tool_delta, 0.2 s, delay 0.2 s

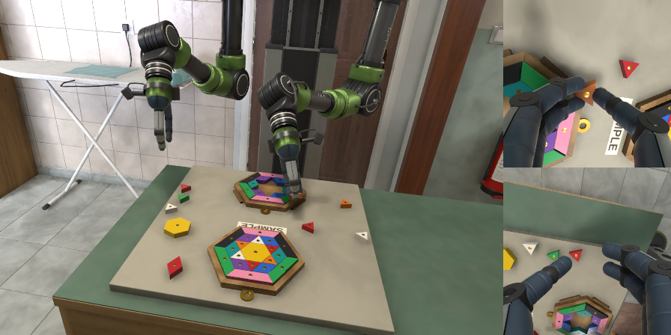R -201 329 778, 1 100 0, -12 0 99, 32, tips 0 -25 145, 12 24 147, -12 24 147. L 122 403 685, 23 95 -19, -3 -19 -98, 7, tips 0 14 145, 12 -11 146, -12 -9 147. Base. Camera 1307, 2 45 89, 100 -5 0

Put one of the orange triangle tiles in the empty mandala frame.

R500500500500500500499i500500500m500500500 L467435483495507516493t500494498i500505498m500505498 B500500500
